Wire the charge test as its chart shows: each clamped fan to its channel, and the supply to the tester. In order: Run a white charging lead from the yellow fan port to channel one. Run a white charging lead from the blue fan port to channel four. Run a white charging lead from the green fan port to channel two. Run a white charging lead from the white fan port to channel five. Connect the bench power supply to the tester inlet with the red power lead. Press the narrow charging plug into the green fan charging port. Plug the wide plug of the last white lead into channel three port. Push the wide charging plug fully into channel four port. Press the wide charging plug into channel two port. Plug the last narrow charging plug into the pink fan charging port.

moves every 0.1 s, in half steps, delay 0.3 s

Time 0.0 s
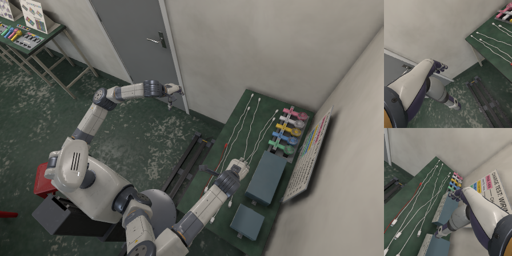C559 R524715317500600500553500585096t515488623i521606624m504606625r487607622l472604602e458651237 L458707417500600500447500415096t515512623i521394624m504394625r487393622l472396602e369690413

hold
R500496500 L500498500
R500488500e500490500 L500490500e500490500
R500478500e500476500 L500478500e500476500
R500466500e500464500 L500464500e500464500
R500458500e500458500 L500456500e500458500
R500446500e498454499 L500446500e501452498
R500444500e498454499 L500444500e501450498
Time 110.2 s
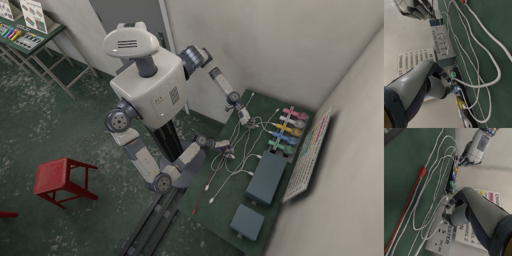C559 R532781367558561445571496570003t515534624i516559625m506545562r490542556l478541551e440725313 L572780413581553476525505597001t515466624i516444625m506455562r490457556l478458551e498717506

R573526460501480498500 L530524453499526502500
R564522457500488500500 L538528459499516502500
R555516465 L539526468t502487496i502513495
R541512475 L532520479t502489496i502511496
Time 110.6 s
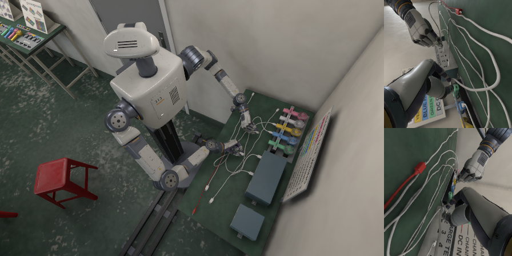C559 R549786368572557461550495586003t515534624i516559625m506545562r490542556l478541551e450721315 L573784402572553455551505586002t514466624i516443625m506455562r490457556l478458551e508721499

R528508484 L526512485
R513504492 L513506493
hold
R501500498501500498500 L500500500
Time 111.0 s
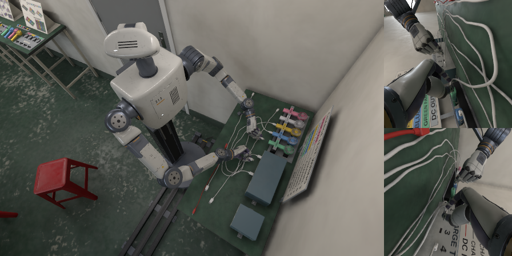C559 R559789362573557464547496588003t515534624i516559625m506545562r490542556l478541551e453721318 L580788396569553451555505583001t514466624i516443625m506455562r490457556l478458551e512725493

hold
hold
hold
hold
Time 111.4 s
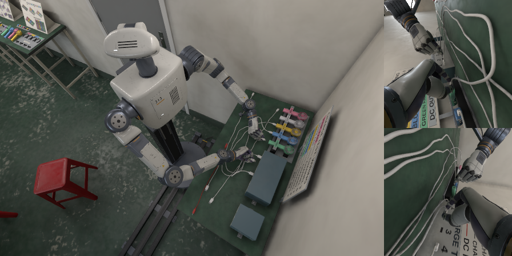C559 R561789361574557464547495588003t515534624i516559625m506545562r490542556l478541551e453722319 L582789395569553451555505583002t514466624i516443625m506455562r490457556l478458551e514726491

R507500498507506498500t504529487i505472487r500501499 L506500495493494508500t502487496i502513495
R513500493512510495500t504530486e487522521 L509500490487488515500
R515502492i505472486 L514500488490490512500
R516500490i505471486 L514500490
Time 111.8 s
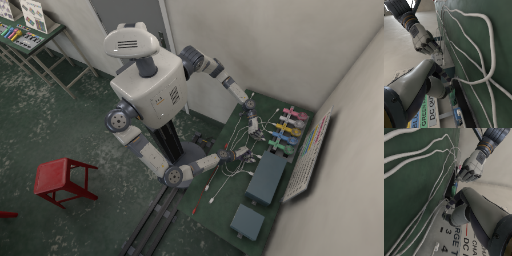C559 R561789360574557464548493587002t515535624i516559625m506545562r490542556l478541551e452723320 L582789395569554451554507584002t514466624i516443625m506455562r490457556l478458551e513726491

R513500492 L513500493
R511500493498498499500 L510500495503502499500
R508498494497498501500
R506498495497498501500 L503500497503502497500
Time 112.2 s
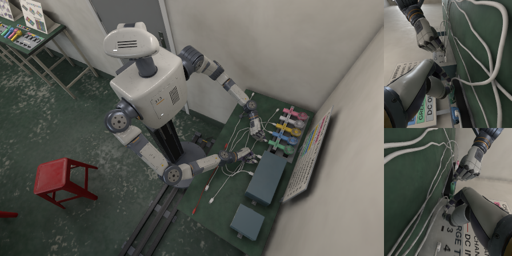C559 R564790359573558464551489586002t515535624i516560625m506545562r490543556l478541551e452725323 L584789393568555452549514586001t514466624i516443625m506455562r490457556l478458551e514728488

R503500497497498501500 L503500499503502497500
R501502496497498501500 L504500501503502499500
R501502496 L504500499502502501500
R503502497497498501500 L504502499503502499500
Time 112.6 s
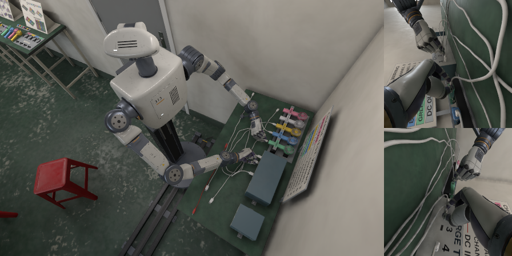C559 R565789358573557464550491586002t515535624i516560625m506545562r490543556l478541551e453724323 L585789393568555452551512585001t514466624i516444625m506455562r490457556l478458551e515727488

R506502495 L505502497503502497500t502485495i503514494
R506500495497498501500 L505502497503502497500t502482494i503517493
R506500495 L505500497503502499500t502479492i503520491
Lt503476491i503522490
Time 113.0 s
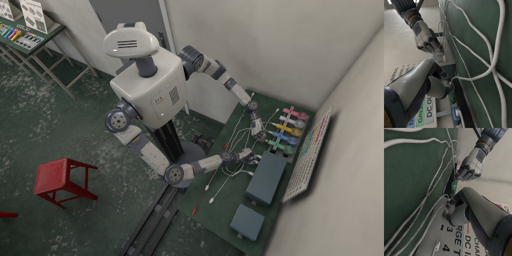C559 R565790358574557464548493587002t515535624i516560625m506545562r490543556l478541551e454723322 L586789393568555452552509585001t515466624i517444625m506455562r490457556l478458551e517727488

Lt504473489i503525488
Lt506472487i501528485
L503502497
Li505528486
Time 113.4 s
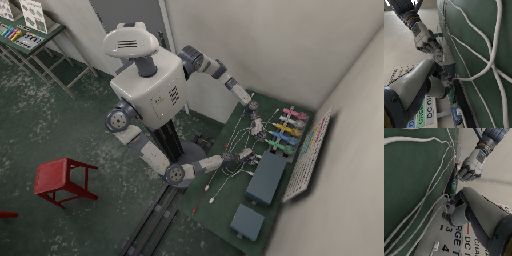C559 R566790358574557464548494588002t516535624i516560625m506545562r490543556l478541551e455722322 L586789393568556452553508584000t512465623i518444625m506455562r490457556l478458551e518726488

hold
Rt504531485i507468483 L505502497497498501500t508469485i505531483
R506502494t504534483i507466481 L505502497487490508500t509467484i507533481
Rt505534483i508465481 L506502495481484515500
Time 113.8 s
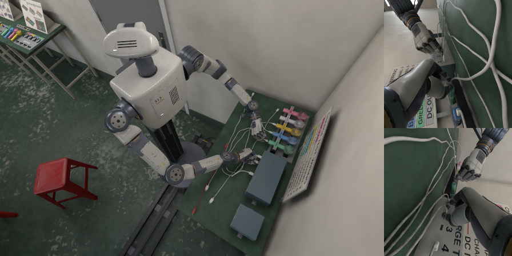C559 R566789358574557464548494588002t516535624i516560625m506545562r490543556l478541551e455722322 L586789393568556452553508584000t512464623i516444625m506455562r490457556l478458551e518726488

R507502492 L508504496484486512500i507534480
R510502488497500501500 L510502495494494505500
R512504487 L513502493501500498500t508466483
R515502486497500501500 L514502494i507533481
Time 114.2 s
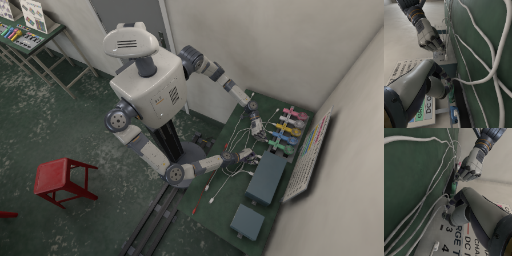C559 R566789358574557464547494588002t516535624i516559625m506545562r490543556l478541551e455722322 L586789392567556452547519587000t513465623i516444625m506455562r490457556l478458551e514729486

hold
L513504493
R512504487
hold
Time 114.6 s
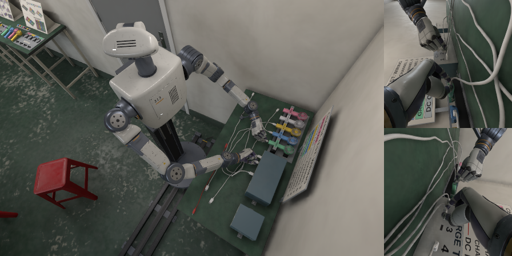C559 R566790358574558465547495588002t517536624i516559625m506545562r490543556l478541551e456722322 L586789392568555451546519587000t514465623i516444625m506455562r490457556l478458551e514730485

Rt502534483i507465481
hold
R514502483498500499500t502535482i508464480 L514504494503500499500t507465482i507534480
R516502482496498501500 L518504495506504495500
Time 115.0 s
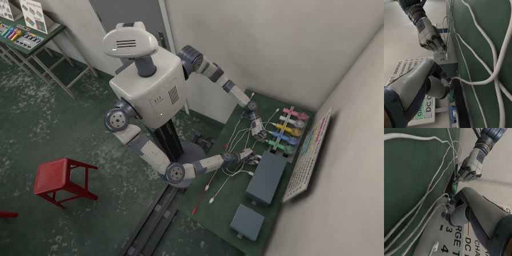C559 R566790358573558465547495588002t517536624i516559625m506545562r490543556l478541551e456721322 L586789392568555452546519587000t514465623i516444625m506455562r490457556l478458551e514730485

R517502480495498503500 L521504494506504495500
R519502479 L521504492505502497500
R519504479497502501500
L519502491503500499500
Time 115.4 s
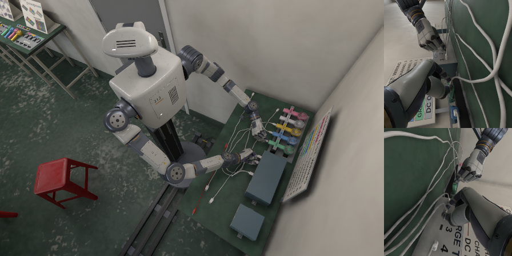C559 R566789357574558465545497589001t517536624i516560625m506545562r490543556l478541551e458720322 L586789392568555451548516586000t515465623i517444625m506455562r490457556l478458551e515729485

L519506493
R519506481498502499500 L519506493
hold
R516504482t501534483i508463479
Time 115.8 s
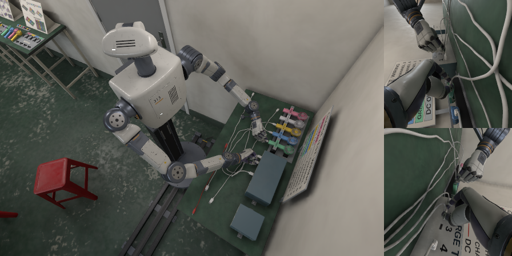C559 R567790357573558465545498589001t518536624i516560625m506545562r490543556l478541551e458719322 L587789392568556452549514586000t515464623i517444625m506455562r490457556l478458551e516728485

hold
hold
hold
hold
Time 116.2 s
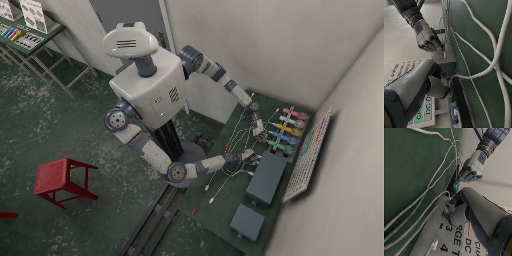C559 R568790356574558465545498589001t518536624i516560625m506545562r490543556l478541551e458720322 L588790391568556452549514586000t516464623i517444625m506455562r490457556l478458551e517729485

R505504489t500534483 L507502498500500500500
R502502494500500500500 L504502499e492506498
R499502497 L500502500e490504499
R496502501 L497502501
R495502503 L497500503
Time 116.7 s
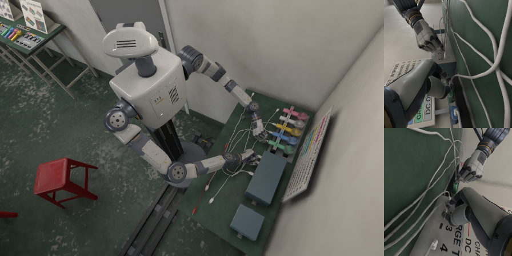C559 R568790356574558464545498589001t517536624i516560625m506545562r490543556l478541551e458720322 L588790392568556452550514586000t516465623i516444625m506455562r490457556l478458551e516729485

R495500503 L495500503t504472488i506529485
R495500503 Lt503479492i504522490m500499499r500499499l500499499
Ri508462478 Lt502483494i503519492
L497500501t502483494i503517493
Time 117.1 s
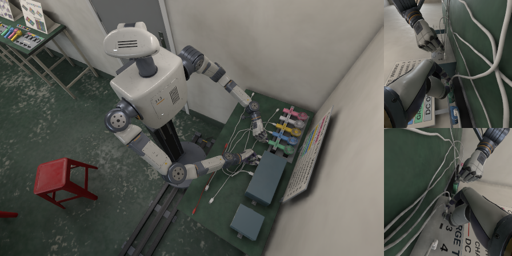C559 R567790356574558464545498589001t516536624i516560625m506545562r490543556l478541551e458720321 L588790392568556452549514586000t515465623i516444625m506455562r490457556l478458551e515729485

Lt503483494m500501501l500501500
Lr500500501
Lt503481493i503518492
Lt503478491i504522490
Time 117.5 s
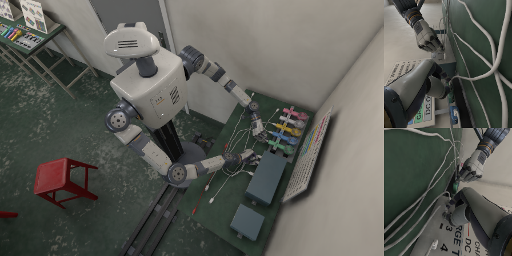C559 R567790356574558464545498589001t515536624i516560625m506545562r490543556l478541551e458719321 L587790392568556452549514586002t514466624i516444625m506454561r490456555l478457550e515729485

R497500501 L500498500501500503500t504472488i505527486
R499500502 L501496498504500508500t505469486i506530484
R500500500 L503494497506500508500t504476491i504524489
L503496497504500508500t503484494i502516493m500499499r499500499
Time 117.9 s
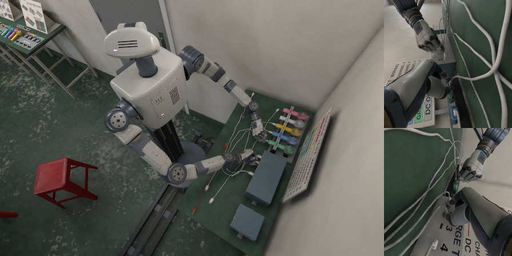C559 R567790356574558464545498589001t515536624i516560625m506545562r490543556l478541551e458719321 L587790392568556452549514586001t514466624i516444625m507455562r490456556l478458550e515729485

L505498497503500505500
L506500495t503480492i504520491
L508500496t503476490i504524489m500500501
L508500496t503472488i505527486
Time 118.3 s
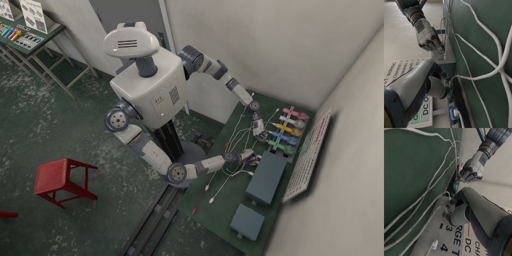C559 R567790356574558464545498589001t515536624i516560625m506545562r490543556l478541551e458719321 L587789392564561454548514586001t515466624i516444625m507454562r489456555l478458550e520726487

Lt503469486i506530484r500500501
Lt504466484i506533481
L508498496t504465482i506535479
hold
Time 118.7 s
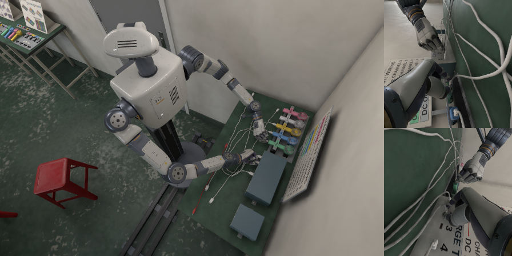C559 R567790356574558464545498589002t515536624i516560625m506545562r490543556l478541551e458719321 L588789392564562454548514586001t515465623i517444625m507454563r489456555l477458550e520725486

hold
hold
L505500497
L503500499t504466483i507534480
